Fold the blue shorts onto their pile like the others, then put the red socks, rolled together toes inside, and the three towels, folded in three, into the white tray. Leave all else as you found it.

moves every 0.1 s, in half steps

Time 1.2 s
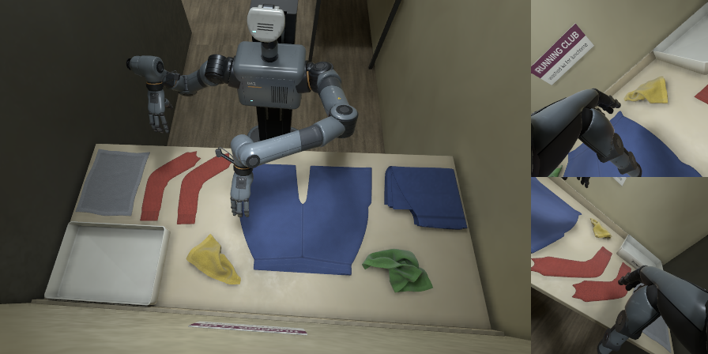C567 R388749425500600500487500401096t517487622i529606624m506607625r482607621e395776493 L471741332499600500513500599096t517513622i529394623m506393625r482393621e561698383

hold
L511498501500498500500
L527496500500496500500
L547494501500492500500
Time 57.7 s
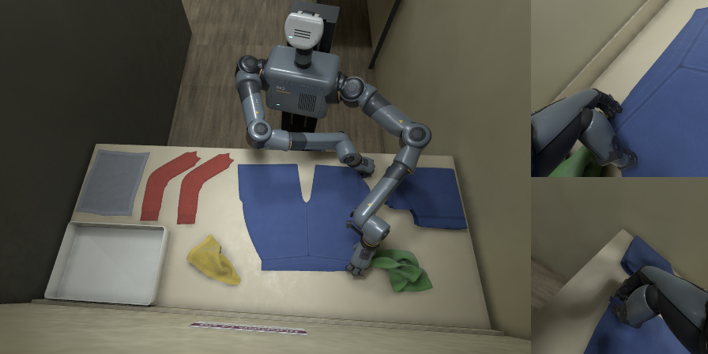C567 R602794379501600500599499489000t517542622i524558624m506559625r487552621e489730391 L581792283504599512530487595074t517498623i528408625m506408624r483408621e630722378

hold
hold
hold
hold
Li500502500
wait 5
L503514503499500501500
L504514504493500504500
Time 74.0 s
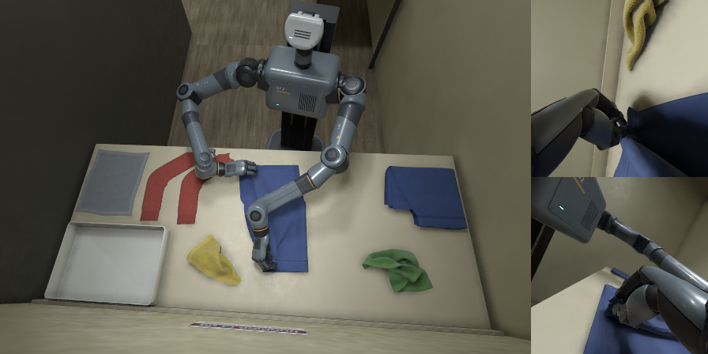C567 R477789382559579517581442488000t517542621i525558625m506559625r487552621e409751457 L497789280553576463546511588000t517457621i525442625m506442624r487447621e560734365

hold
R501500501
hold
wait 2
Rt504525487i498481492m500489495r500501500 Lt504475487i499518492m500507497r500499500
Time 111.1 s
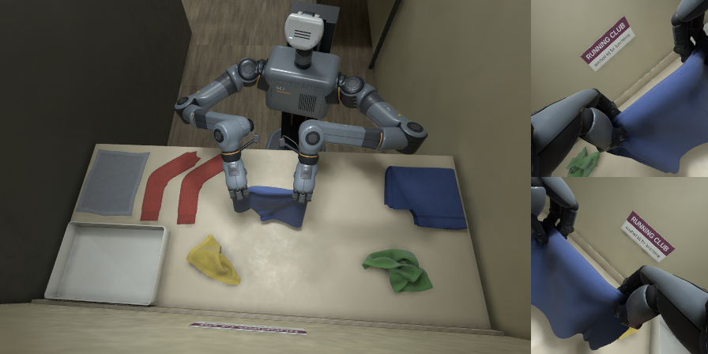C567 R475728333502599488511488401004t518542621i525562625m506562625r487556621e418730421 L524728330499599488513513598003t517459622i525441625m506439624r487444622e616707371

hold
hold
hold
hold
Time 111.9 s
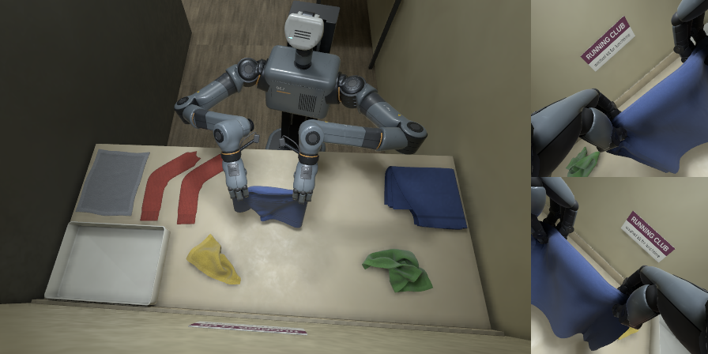C567 R475728333502599488511488401004t518542621i525562625m506562625r487556621e418730421 L524728330499599488513513598003t517459622i525441625m506439624r487444622e616707371

hold
hold
R488500505499502499500 L488498495497504500500
R475500511497508500500 L474498489497508500500
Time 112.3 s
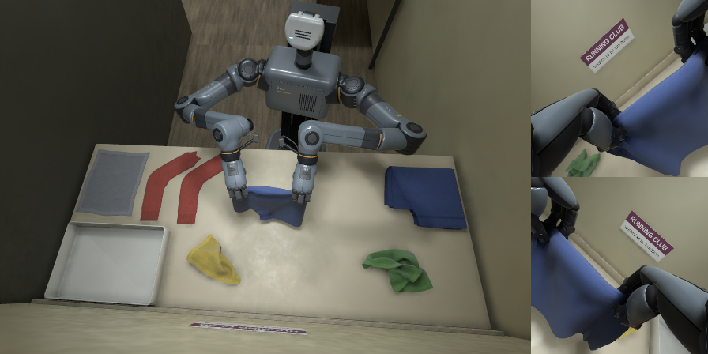C567 R474728334502599487510487401004t518542621i525562625m506562625r487556621e418730422 L522728329498599487515514598003t517459622i525441625m506439624r487444622e616707371

R461498516497512500500 L458498484497512500500
R451498520499516499500 L446498479497516500500
R449498521499518499500 L440498478496518498500
R451498520497518500500 L440498478496518498500
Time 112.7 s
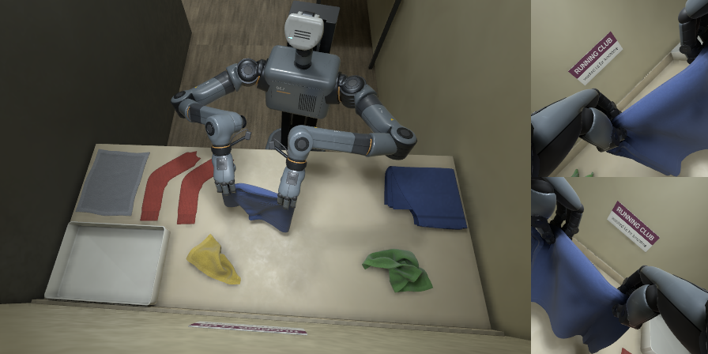C567 R463728338501599485497485401004t518542621i525562625m506562625r487556621e413730429 L510728325498599485526515595003t517459622i525441625m506439624r487444622e608708367

R454496520497516500500e480492540 L440498478494518500500
R456496520499516499500 L440498478496518501500
R458498519499516499500 L442496480496518501500
R458498519497516500500 L442498480494518500500
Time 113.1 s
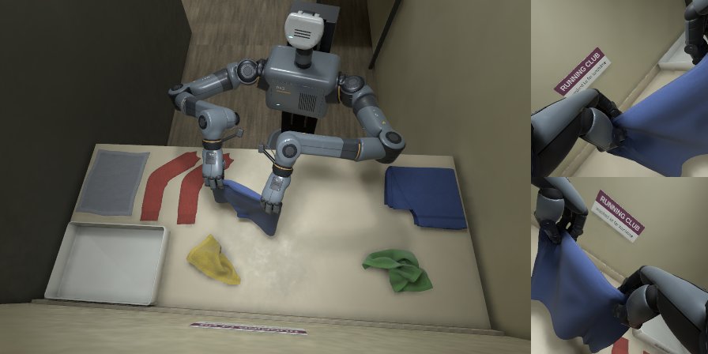C567 R454727342500599483485483403004t518542621i525562625m506562625r487556621e410729437 L497727321496598483538517591003t517459622i525441625m506439624r487445622e598709364

R459496518497516500500 L440498481494518500500
R461496516499516499500 L440496481496518501500e458494495
R464498517499516499500 L440496481496516501500
R465496515497514500500 L441496483494516500500
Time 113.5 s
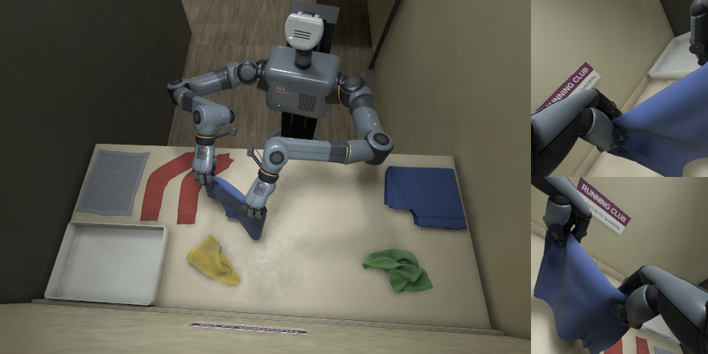C567 R446727346499598482475482405004t517542621i525562625m506562625r487556621e407729444 L485727317494598481548519585003t517459622i525441625m506439624r487445621e588708362

R465496515497514500500 L440496484494516500500
R465496515499516499500 L439498483496516501500
R465496515499516499500 L439498483497516500500
R467496514496514498500 L438498485496518498500
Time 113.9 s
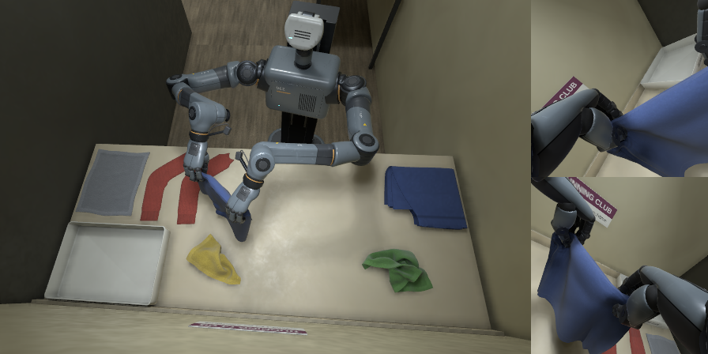C567 R438726349497598480463480409003t517542621i525562625m506562625r487556621e406728449 L470726314492598480560521578003t518459622i525441625m506439624r487445621e577709362

R468498513497514500500e494488527 L440496487494518500500
R470498511499514499500 L440496487496516501500
R470496511499514499500i498478491 L437496487496516501500
R468496510497516500500t504527486 L437498487496516501500
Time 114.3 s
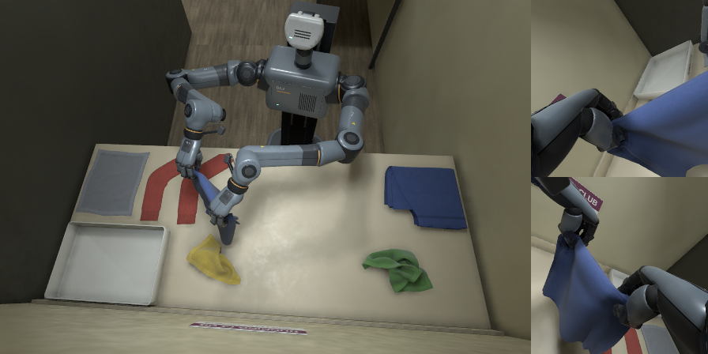C567 R431726351496598478453479414003t517542621i525562625m506562625r487556621e405726455 L457726311490597479569522569003t518459622i525440625m506439624r487445621e564708364

R470496508497516500500 L438498488496516501500
R473498508499514499500r500499500 L440496490494514500500
R478496509499510499500 L451496490494512500500
R484496506497508500500 L465496494496508501500
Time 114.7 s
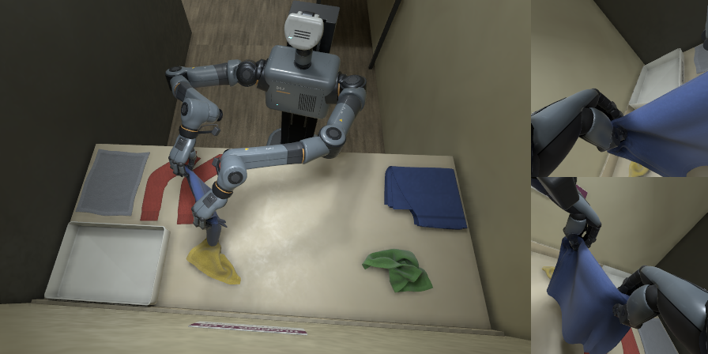C567 R425726353495597477445478420003t517543621i525563625m506562625r487556621e405726457 L445726309488597477576523561003t518459622i525441625m506439624r487445621e551708369

R493498504m500487495 L483496496497504503500
L496498498499502501500m500512495
hold
Rr500498499
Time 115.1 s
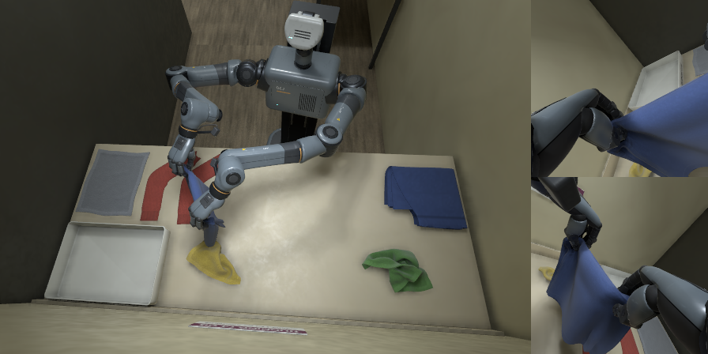C567 R424726353494597477444478420003t517543621i525563625m506562625r487556622e405725458 L443726309487597477576524560003t518459622i525441625m506439625r487445621e548708371

hold
hold
Rr500499500 B495500500
B482500500
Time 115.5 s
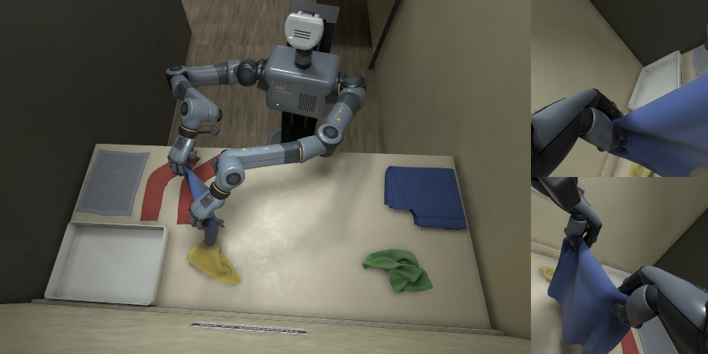C567 R424726353494597477444478420003t517543621i525563625m506562625r487555621e405725459 L443726309487597477576524560003t518459622i525441625m506439625r487445621e548708371

B466500500
Rt505527485 B455500500
B451500500
B455500500
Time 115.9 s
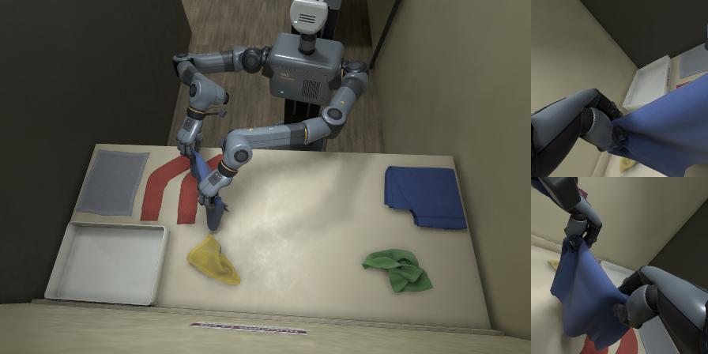C567 R430725374494597476444477420003t517543621i525563625m506562625r487555621e410725476 L449725330487596477576525560003t518459622i525441625m506439625r487445621e553708388

B467500500
B483500500
B496500503
B501500510
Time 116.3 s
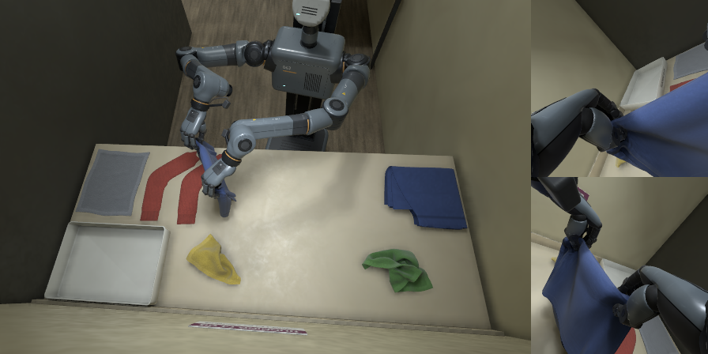C567 R432726380494597477444477420003t517543621i525563625m506562625r487555621e412726485 L451725336487596477576524560003t518459622i525441625m506439625r487445621e556708397

B501500520
R506496503 L507496502 B500500530
B500500539
R504498499 L506498497 B500500546
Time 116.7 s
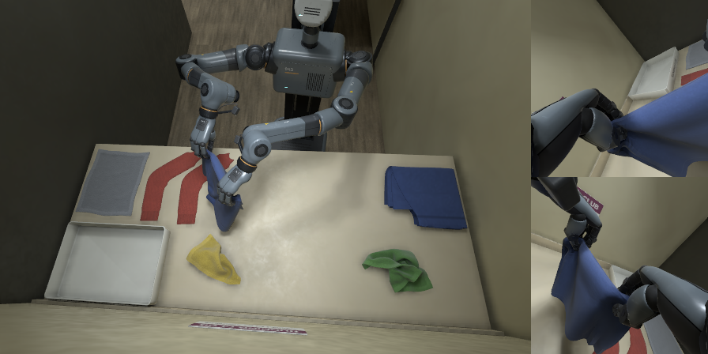C567 R444726369497597476452478415003t517543621i525563625m506562625r487555621e414726473 L467725327490596476570524567003t518459622i525441625m506439625r487445621e564708398

B500500553
L503500497 B500500559
R503496503 B500500565
B500500570
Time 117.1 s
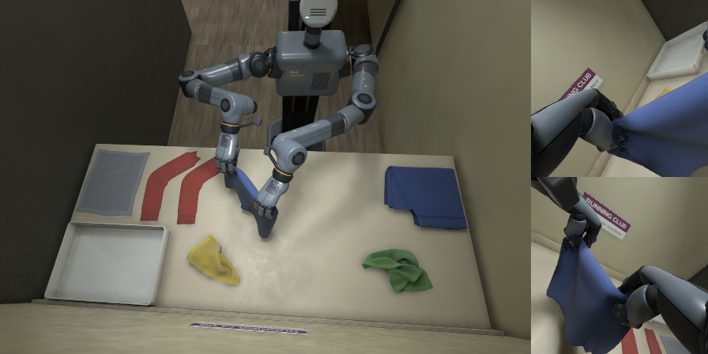C567 R469726352501597476468478408003t517543621i525563625m506562625r487555621e420726451 L500726316494596474556524579003t517459622i525441625m506439625r487445621e581708403

B500500575
R503498500 L503498500 B500500578
B500500581
L504498502 B500500583
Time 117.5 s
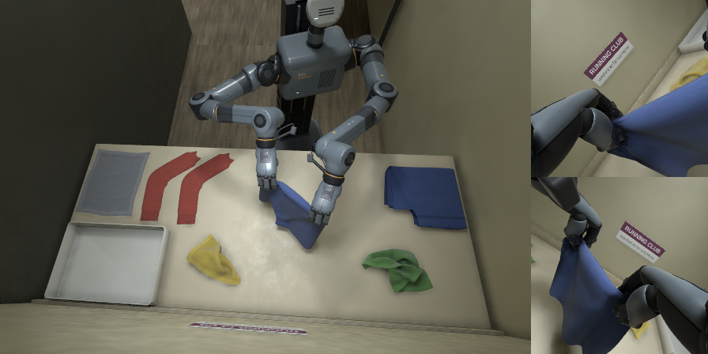C567 R501726340506597477488478403003t517543621i525563625m506562625r487555621e434726423 L538726310500597474539524589003t517459622i525441625m506439625r487445621e602708414

L503498503 B500500583
R500498503 B500500582
B500500580
B500500576
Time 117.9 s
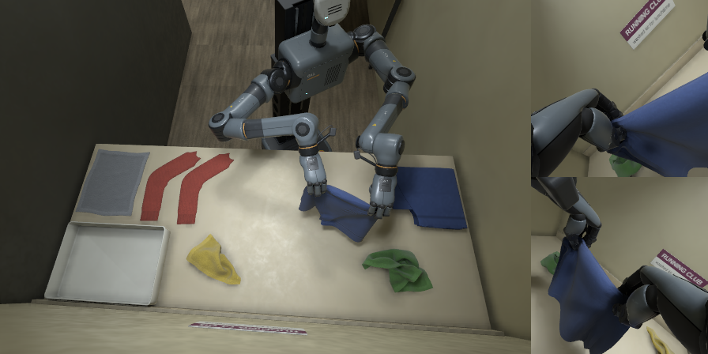C567 R545726334512597479515478404003t518543621i525563625m506562625r487555621e455726398 L589726316507597475513524596003t517459622i525441625m506439625r487445621e620708431

B500500573
B500500568
L499498501i498521491 B500500562
B500500555
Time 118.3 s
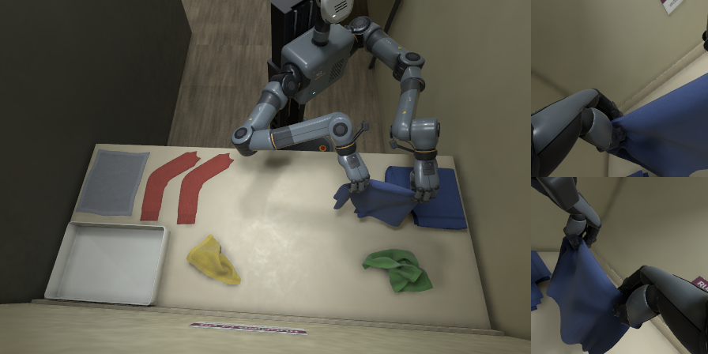C567 R578726338516597482534478409003t518543621i525563625m506562625r487555621e477726382 L624726329512597477494524597003t516459622i525441625m506439625r487445621e632708448

R496498501 L497498500 B500500548
B500500540
L497498500 B500500532
R497498500 B500500523
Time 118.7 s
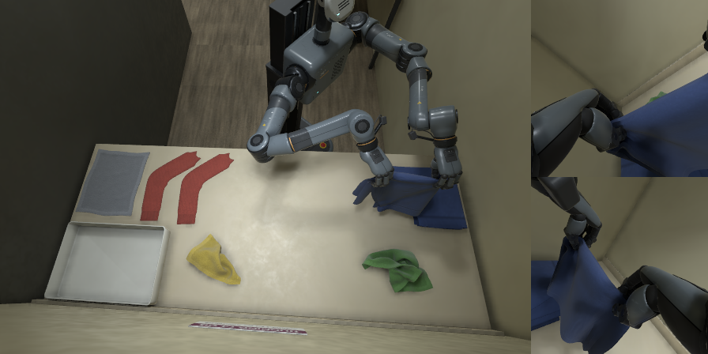C567 R595726343518597484544478413003t518543621i525563625m506562625r487555621e492726375 L643726339514596478483524595003t516459622i525441625m506439625r487445621e637708460

B500500514
R494498500 L496498498 B501500505
B508500501
B522500499
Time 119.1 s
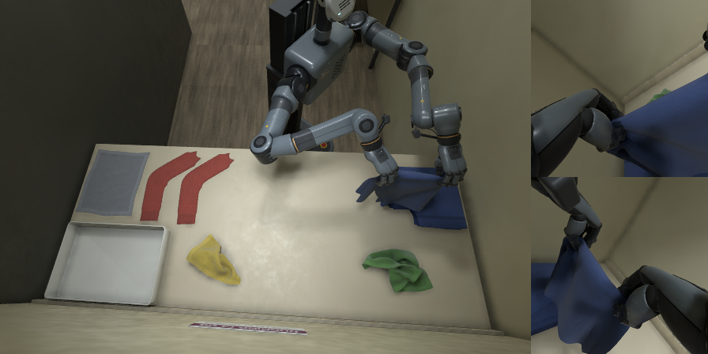C567 R598725343519597484546477414003t518543621i525563625m506562625r487555621e496726373 L646725340515596478481525595003t516459622i525441625m506439625r487445621e638708461

B537500500
B548500500
Rt504527486 B554500501
B554500501
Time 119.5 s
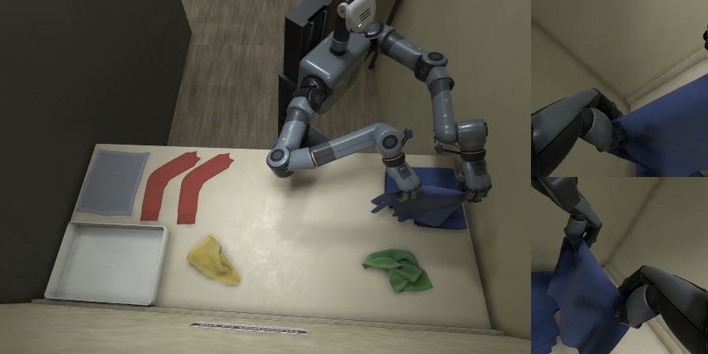C567 R613726330518597485546478414003t518543621i525563625m506562625r487555621e510726360 L660726326515597478481524595003t516459622i525441625m506439625r487445621e653708448

Ri498477490 B549500500
Ri498476490m500487494 B539500500
B526500500
hold
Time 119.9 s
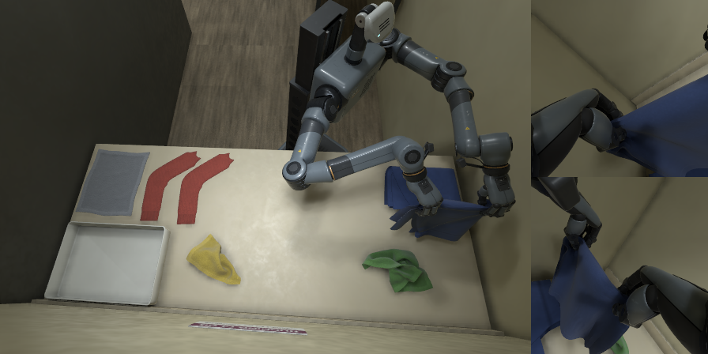C567 R627726317518597485546478414003t518543621i525563625m506562625r487555621e523726348 L674726314514597479481524595003t516459622i525441625m506439625r487445621e666708436

hold
hold
hold
hold
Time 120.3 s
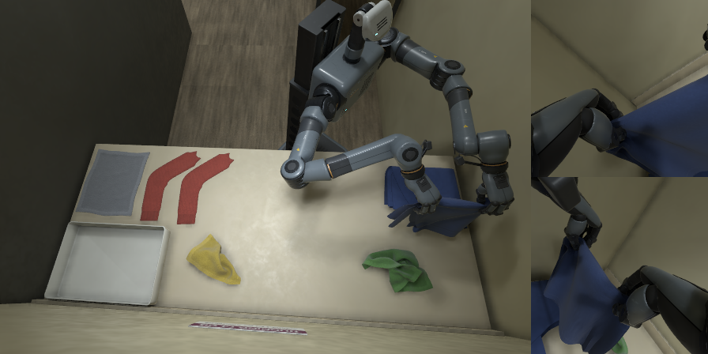C567 R625725318518597484546477414003t518543621i525563625m506562625r487555621e523725348 L673725315515596478481525595003t516459622i525441625m506439625r487445621e666708436

hold
hold
hold
R497498503
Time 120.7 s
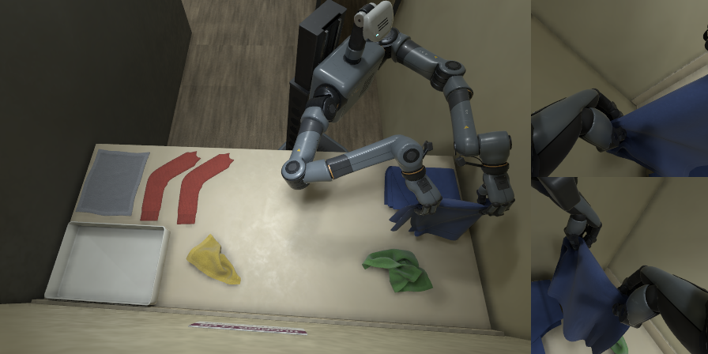C567 R626726318518597485546478414003t518543621i525563625m506562625r487555621e523726348 L673726315515596478481524595003t516459622i525441625m506439625r487445621e666708436

hold
hold
hold
hold
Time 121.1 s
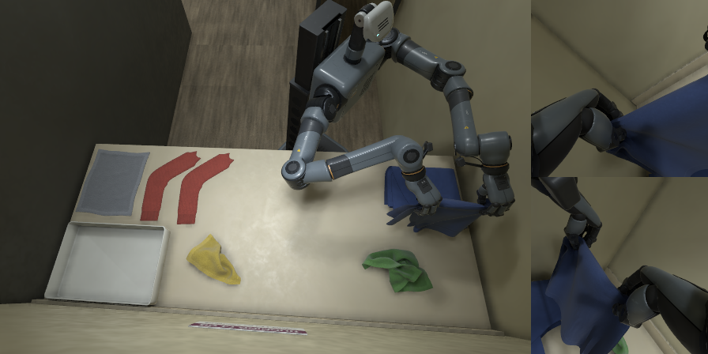C567 R626726318518597485546478414003t518543621i525563625m506562625r487555621e523726348 L673726315515596478481524595003t516459622i525441625m506439625r487445621e666708436

hold
hold
hold
hold
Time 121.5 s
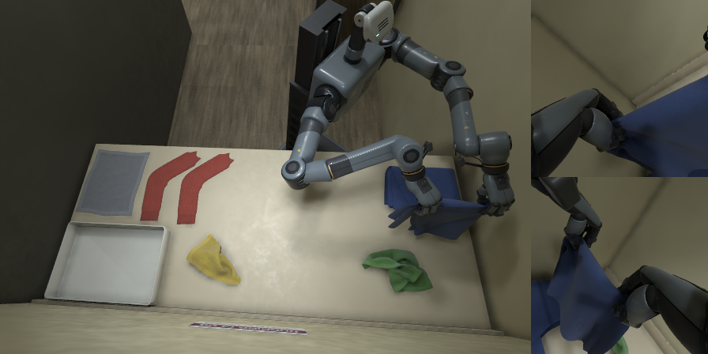C567 R626726318518597485546478414003t518543621i525563625m506562625r487555621e523726348 L673726315515596478481524595003t516459622i525441625m506439625r487445621e666708436

hold
hold
hold
hold
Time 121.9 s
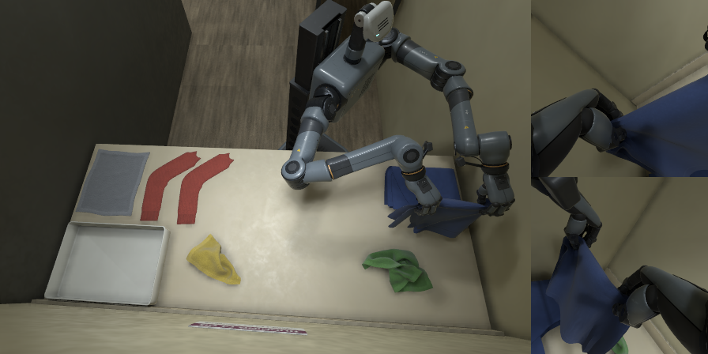C567 R626726318518597485546478414003t518543621i525563625m506562625r487555621e523726348 L673726315515596478481524595003t516459622i525441625m506439625r487445621e666708436

hold
hold
hold
hold
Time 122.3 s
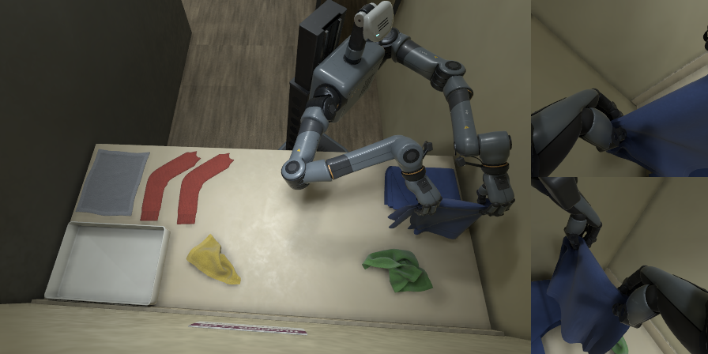C567 R626726318518597485546478414003t518543621i525563625m506562625r487555621e523726348 L673726315515596478481524595003t516459622i525441625m506439625r487445621e666708436

hold
hold
hold
R506498497 L506500497499500499500
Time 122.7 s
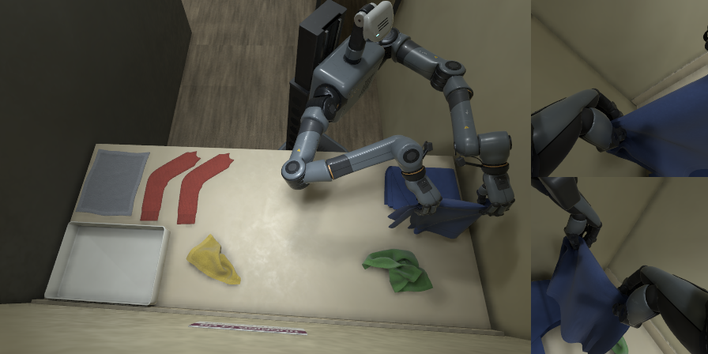C567 R626726318518597485546478414003t518543621i525563625m506562625r487555621e523726348 L673726315515596478481524595003t516459622i525441625m506439625r487445621e666708436

R513500494500500497500 L512500492
R519502488497500494500 L521504487499500496500
R523504484496500493500 L525504486496500493500
R525508486498500491500 L526508484495500491500
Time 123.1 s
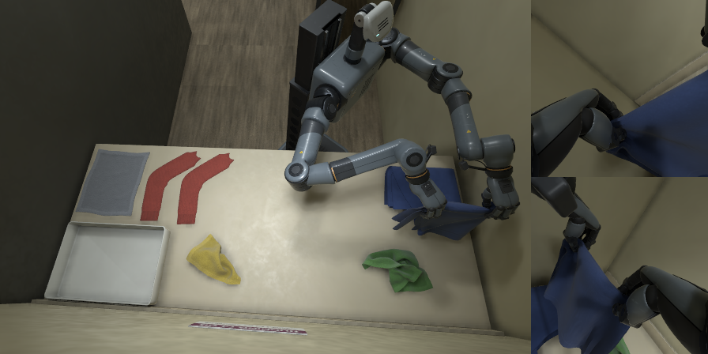C567 R630727315522596483545475414003t518543621i525563625m506562625r487555621e526727347 L678727312518595476482527595003t516459622i525441625m506439625r487445621e663709434

R526510487498500491500 L528510486495500491500
R523514490496502490500 L523516490495502491500
R522518494495502488500 L522520494493502490500
R516524499498500491500 L517526498495500491500
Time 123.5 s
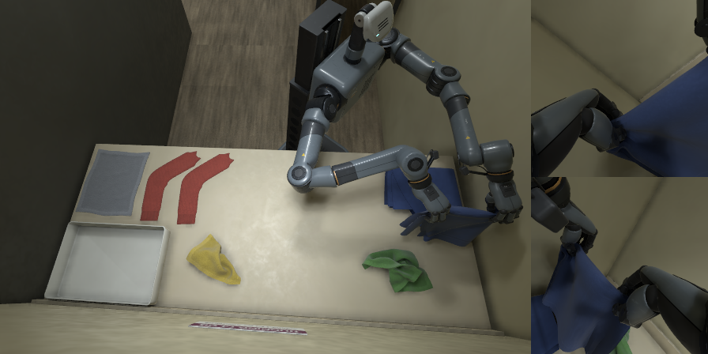C567 R636731312528594480542469415003t518543621i525563625m506562625r487555621e528731346 L683731309525593472485532594003t516459622i525441625m506439625r487445621e663712434

R510528505499500496500 L511530503
R505530509497500497500 L508532509499500499500
R505532512 L505532512
R503530516 L503530516497500500500
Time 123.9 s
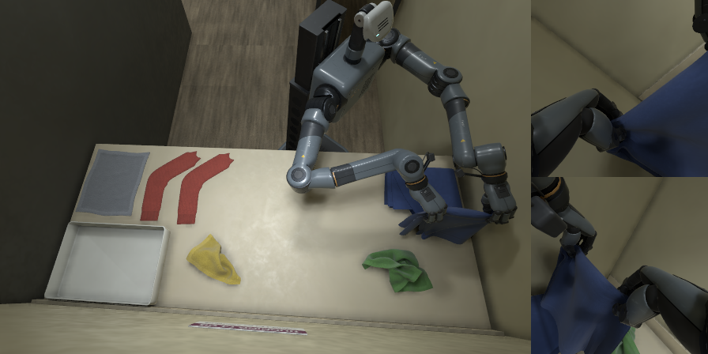C567 R637738314530593480542468415003t518543621i525563625m506562625r487555621e527735347 L685738311526592471485533593003t516459622i525441625m506439625r487445621e667716436

R502528517499500499500 L502528517
R502526520 L503528521496502498500
R499526523499500499500 L502526523e534514531
R500522524e490506504 L501524526497500500500
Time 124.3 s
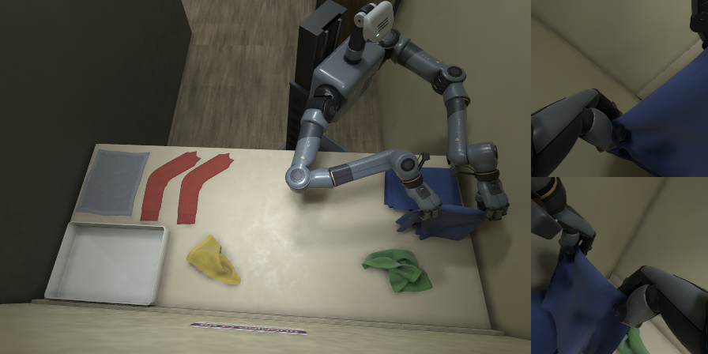C567 R638744318531593478541467415003t518543621i525563625m506562625r487555621e526738347 L685744315526591469486536592003t516459622i525441625m506439625r487445621e675720442

R500522527497500500500r500499500 L501522526497500500500
R500520527496502498500 L500522527497500500500
R501520528 L501522528497500500500
R501518528499500499500 L503520527496502498500
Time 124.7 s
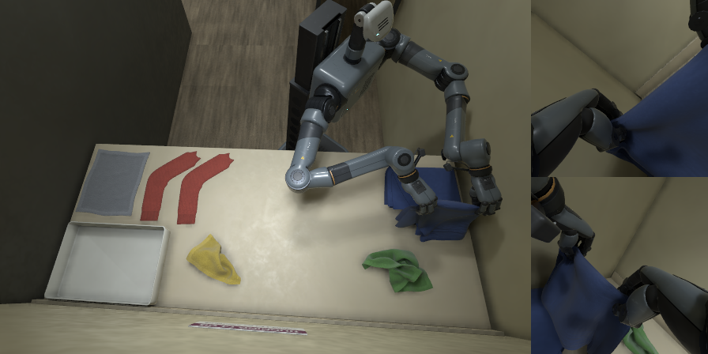C567 R638748323531592476540465416003t518543621i525563625m506562625r487555621e525740348 L686748320526591467486538592003t516459622i525441625m506439625r487445621e681724448

R500518527499500499500 L503520527
R501518528499500499500 L503520530497500500500
R501518531499500499500 L501518531497500500500
R501518531497500500500 L503516530497500500500
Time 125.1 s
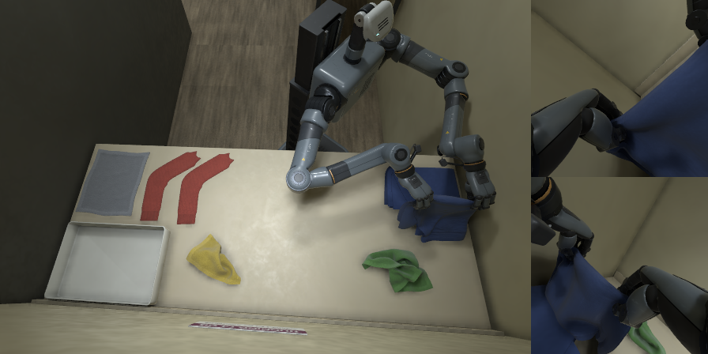C567 R639753330532591475540463416003t518543621i525563625m506562625r487555621e526743349 L686753327527589464487541591003t516459622i525441625m506439625r487445621e686728455

R500516530497500500500 L503516530497500500500
R500514530497500497500 L501516531496500498500
R501512531 L503514530
R501508526 L503510524497502500500
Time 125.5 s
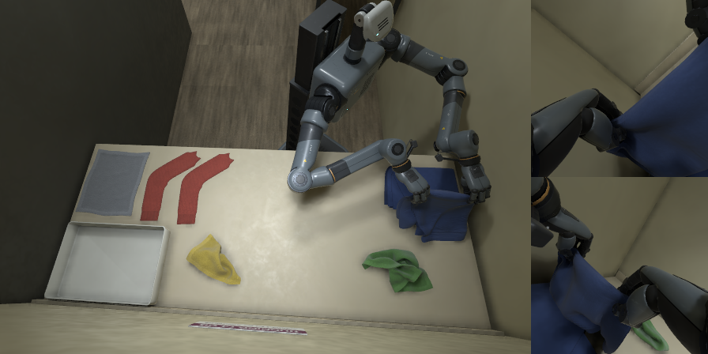C567 R639755336533590473539461417003t518543621i525563625m506562625r487555621e527746349 L687756333527588462488543590003t516459622i525441625m506439625r487445621e689732462

R500506518 L502506520
R501504510
hold
L500500500
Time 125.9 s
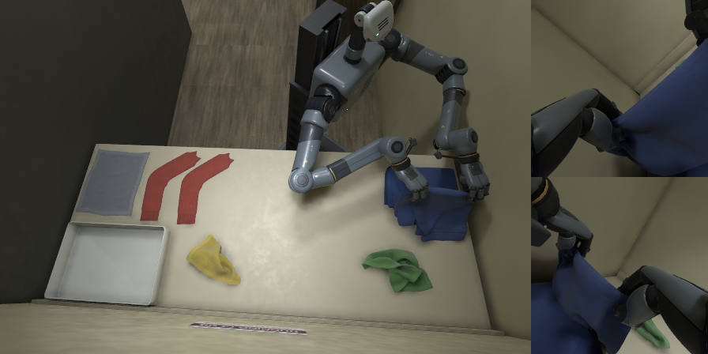C567 R640757338533590473539461417003t518543621i525563625m506562625r487555621e528747349 L687756335527588461488543589003t516459622i525441625m506439625r487445621e690733465

hold
hold
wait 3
R498502507497502500500 L500504506
R499506514 L501508513499500499500
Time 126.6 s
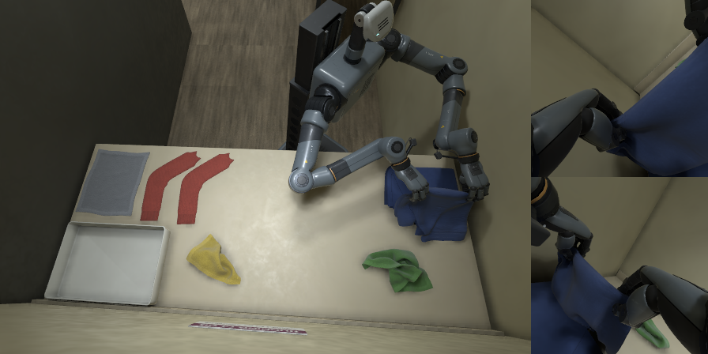C567 R639757338533590473539461417003t518543621i525563625m506562625r487555621e528747349 L687756335527588461488543589003t516459622i525441625m506439625r487445621e690733465

R502510523497500497500 L503512521496500498500
R501514528497500497500 L503516527496500498500
R500518530 L503520530496500498500
R501518528497500500500e510510499 L503518530496500498500
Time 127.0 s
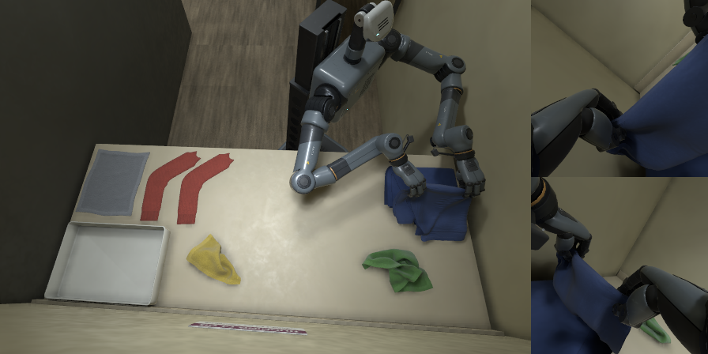C567 R640760344534589471538459417003t518543621i525563625m506562625r487555621e530750349 L687760341528587458489546588003t516459621i525441625m506439625r487445621e692737471

R501518528496500498500e511510501 L503520530e508512533
R501518528e513516502 L503520530497500500500e504510531
R500518530499502499500e514518504 L501520528496500498500
R500518530497502497500 L501520528496500498500
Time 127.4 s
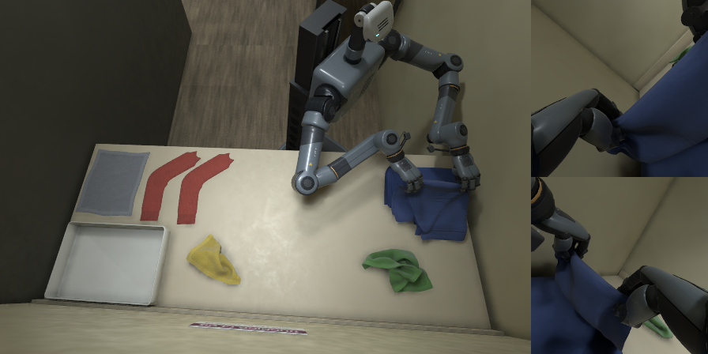C567 R640764349534589469537457418003t518543621i525563625m506562625r487555621e533753350 L688764346528585456489548587003t516459621i525441625m506439625r487445621e694740478

R501518528496500498500 L503520530496500498500
R501518528497500500500 L503520530496502498500
R501518528497500497500 L503520527496502498500
R500520527 L503520527496500498500
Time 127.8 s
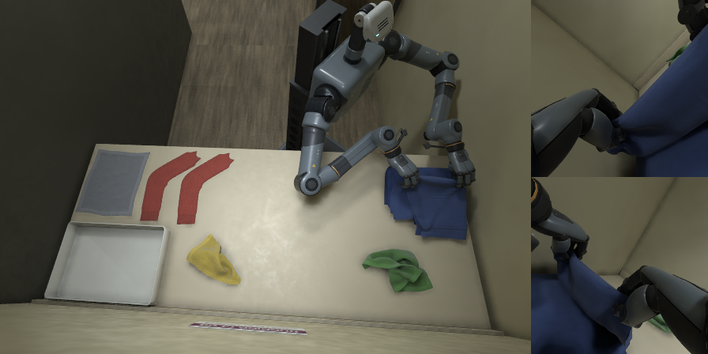C567 R641768356536587466536453419003t518543621i525563625m506562625r487555621e536757351 L688769353528583453491551585003t516459621i525441625m506439625r487444622e694745485

R500520527499500499500 L503520527496500498500
R501520528496502498500 L501520528494500500500
R501520528 L501522528494500500500
R501520528497500497500 L503522527496502498500
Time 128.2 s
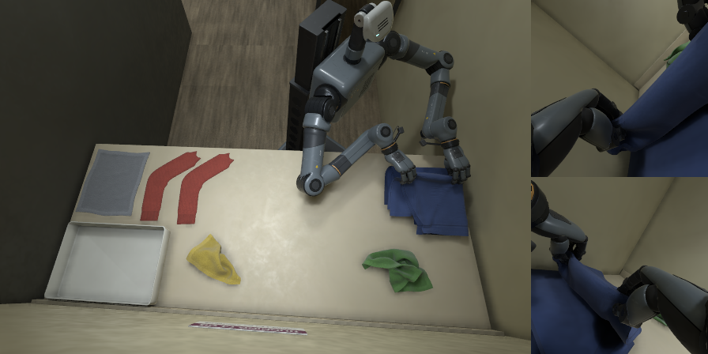C567 R641773362536586464535451420003t518543621i525563625m506562625r487555621e539762353 L689774359529581450491555583003t516459621i525441625m506439625r487444622e693750492

R500522527497500497500 L503522527496502498500
R500522527496500498500 L501524528496500498500
R501522526e514512506 L501522528496500498500
R501520526499500499500 L501520526494500500500
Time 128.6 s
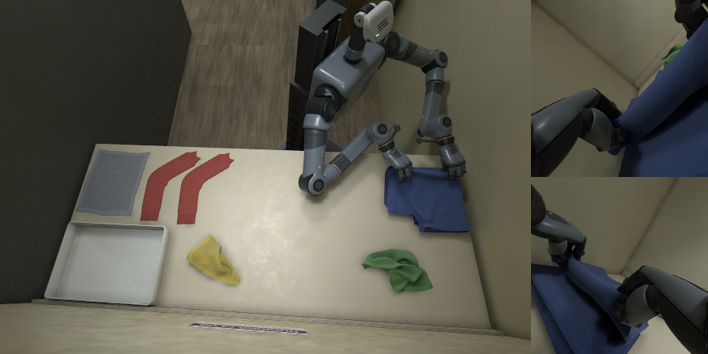C567 R642778368537584461534449421003t518543621i525563625m506562625r487555621e542766355 L690778365529580447492557582003t516459621i525441625m506439625r487444622e691755499

R500516521497500497500 L502518520496502498500
R501512516 L499514514
R500506508
L500502503
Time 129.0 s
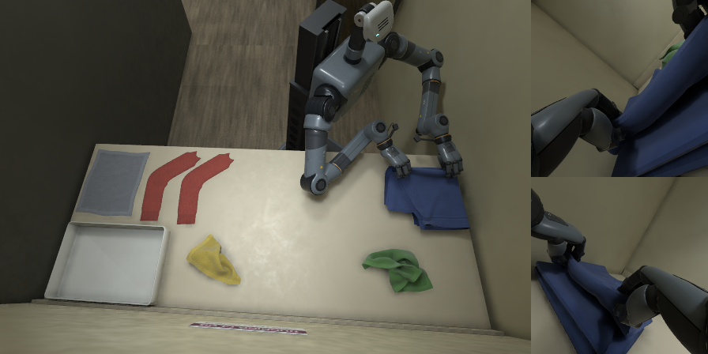C567 R642781371538583460534447422003t518543621i525563625m506562625r487555621e544768356 L690781368529578445494559581003t516459621i525441625m506439625r487444622e690758503

R499500501500500500500
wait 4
R500500503 L500502503
R501502507 L503504506499500501500
R502504511 L502504511e499500511
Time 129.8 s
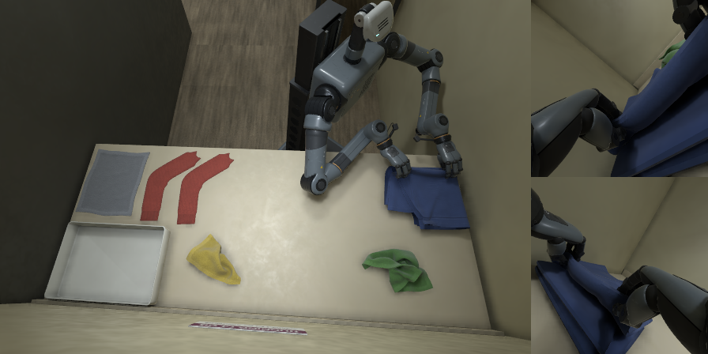C567 R642781372538583460533447422003t518543621i525563625m506562625r487555621e544769356 L690782369529578445493559580003t516459621i525441625m506439625r487444622e689758504

R502506514e504518513 L502506514e499500514
R502508517e502524520 L502506514e496502514
R501506516e500524518 L502506514e496504514
R501506513e501520516 L502506511e497504511
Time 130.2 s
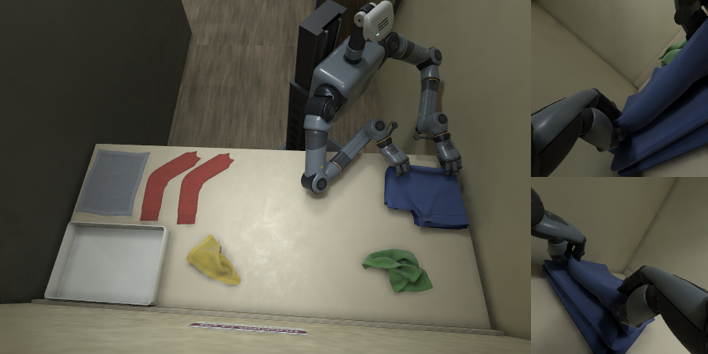C567 R643783375538583460534447422003t518543621i525563625m506562625r487555621e545773360 L690783372529578445493559580003t516459621i525441625m506439625r487444622e689758507

R502504509e499516514 L502504509e497502508
Re498510510 Le498500504
hold
hold
